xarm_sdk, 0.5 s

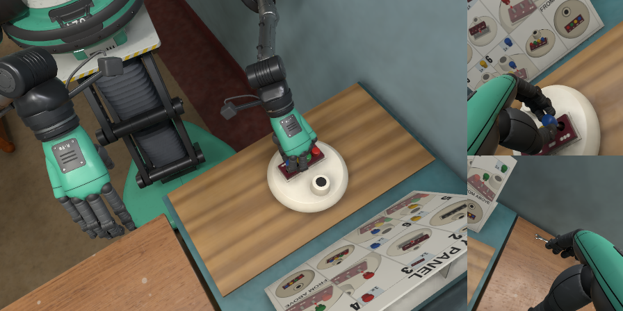R 501 -20 341, 0 0 -100, 100 0 0, 96, tips 15 -12 123, 21 106 124, 4 106 125, -13 107 122, -28 104 102. L 460 304 100, 1 -1 -100, -99 -14 -1, 9, tips 16 -36 123, 24 -59 125, 6 -60 125, -10 -42 56, -22 -42 51. Base. Camera 805 133 863, -48 7 -88, 38 92 -13
right.set_servo_cartesian([501.2, -20.0, 340.6, -179.9, 0.0, 90.0])
right.set_gripper_position(850)
right.move_thumb(15.0, -11.9, 123.1)
right.move_index(21.1, 105.6, 124.2)
right.move_middle(4.0, 106.2, 125.3)
right.move_ring(-12.5, 106.7, 121.6)
right.move_little(-28.1, 104.3, 102.2)
left.set_servo_cartesian([460.2, 304.0, 100.2, -179.4, -0.9, -81.8])
left.set_gripper_position(77)
left.move_thumb(15.6, -35.9, 123.1)
left.move_index(23.8, -59.3, 124.9)
left.move_middle(6.3, -60.0, 124.7)
left.move_ring(-10.3, -42.0, 55.9)
left.move_little(-21.8, -41.9, 50.8)
base.move(0.0, 0.0, 0.0)

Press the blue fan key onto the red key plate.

right.set_servo_cartesian([500.8, -20.0, 340.8, -180.0, 0.0, 90.0])
left.set_servo_cartesian([459.6, 305.0, 88.3, -177.1, -1.6, -81.9])
left.set_gripper_position(0)
left.move_thumb(16.6, -58.9, 113.1)
left.move_index(21.4, -46.2, 120.0)
left.move_middle(5.0, -48.1, 119.4)
left.move_ring(-10.5, -42.3, 55.7)
left.move_little(-21.4, -41.9, 50.7)
base.move(0.0, -0.1, 0.0)
